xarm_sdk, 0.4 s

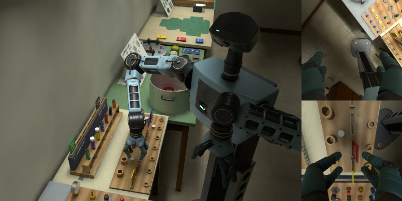R 309 -267 132, 0 -1 -100, -68 73 -1, 41, tips 19 -29 131, 19 29 131, -19 29 131, -19 -29 131. L 350 217 526, 0 0 -100, 0 -100 0, 112, tips 19 66 131, 19 -66 131, -19 -66 131, -19 66 131. Base. Camera 853 563 1189, -49 -64 -59, -81 59 2
right.set_servo_cartesian([309.1, -267.4, 132.4, -179.7, -0.2, -137.0])
right.set_gripper_position(314)
right.move_thumb(18.7, -28.7, 131.4)
right.move_index(18.6, 28.7, 131.3)
right.move_middle(-18.6, 29.3, 131.5)
right.move_ring(-18.6, -29.1, 130.9)
left.set_servo_cartesian([350.0, 216.8, 525.8, -180.0, 0.1, 0.1])
left.set_gripper_position(850)
left.move_thumb(18.6, 66.1, 131.0)
left.move_index(18.6, -66.1, 131.0)
left.move_middle(-18.6, -66.1, 131.0)
left.move_ring(-18.6, 66.1, 131.0)
base.move(0.0, 0.0, 0.0)

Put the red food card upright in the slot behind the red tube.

right.set_servo_cartesian([306.6, -264.6, 115.0, -179.8, 0.0, -136.7])
right.set_gripper_position(318)
right.move_index(18.6, 29.5, 131.2)
right.move_middle(-18.6, 29.2, 131.5)
right.move_ring(-18.6, -29.2, 130.8)
left.set_servo_cartesian([350.0, 216.7, 525.7, -180.0, 0.1, 0.1])
base.move(-0.1, -0.1, 0.0)
